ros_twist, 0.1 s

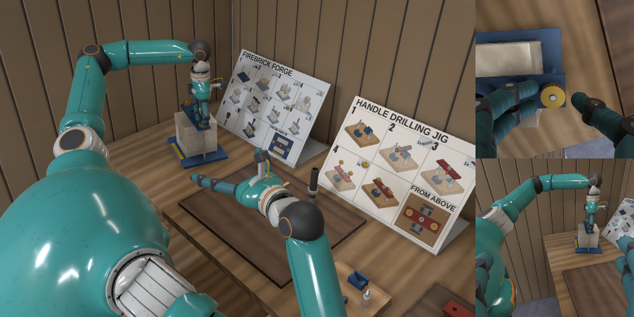R 301 -92 362, 1 99 -14, 100 -2 -1, 126, tips 0 -75 146, 12 74 147, -12 74 147. L 500 412 165, 1 0 -100, -25 -97 0, 34, tips 0 26 145, 12 -25 146, -12 -26 146. Base. Camera -75 -728 895, 43 70 -57, 85 -53 0

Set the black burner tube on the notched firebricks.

right_twist: {linear: {x: 0.000, y: 0.000, z: 0.000}, angular: {x: 0.00, y: 0.00, z: 0.00}}
right_gripper: {position: 0.126}
right_thumb: {thumb_x: 0.000, thumb_y: 0.000, thumb_z: 0.000}
right_index: {index_x: 0.000, index_y: 0.000, index_z: 0.000}
right_middle: {middle_x: 0.000, middle_y: 0.000, middle_z: 0.000}
left_twist: {linear: {x: 0.035, y: -0.102, z: 0.039}, angular: {x: -0.07, y: -0.27, z: -0.08}}
left_gripper: {position: 0.032}
left_thumb: {thumb_x: 0.000, thumb_y: -0.031, thumb_z: 0.000}
left_index: {index_x: 0.000, index_y: 0.013, index_z: 0.000}
left_middle: {middle_x: 0.000, middle_y: 0.030, middle_z: 0.000}
cmd_vel: {linear: {x: 0.000, y: 0.000}, angular: {z: 0.00}}
